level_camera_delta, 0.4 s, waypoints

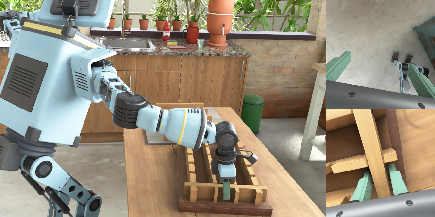R 234 653 923, 10 99 0, -2 0 -100, 32. L -539 465 1980, 0 100 0, 77 0 -63, 110. Base. Camera 706, 2 37 93, 100 -5 0

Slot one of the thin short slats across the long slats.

R496437524500499500500 L500500500
